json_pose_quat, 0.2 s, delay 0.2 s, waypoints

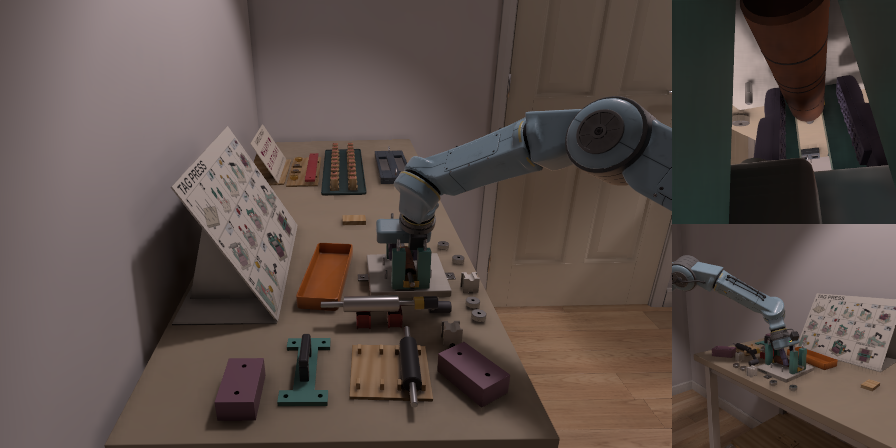R 803 -41 44, 30 -21 -93, 58 81 1, 37. Base. Camera 127 605 529, 76 -51 -41, -57 -82 -3
{"arm": {"position": [0.803, -0.041, 0.044], "rotation": [0.177, 0.300, 0.936, -0.053], "gripper": 0.037}, "base": [0.000, 0.000, 0.000]}

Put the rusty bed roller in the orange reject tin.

{"arm": {"position": [0.803, -0.041, 0.045], "gripper": 0.000}}
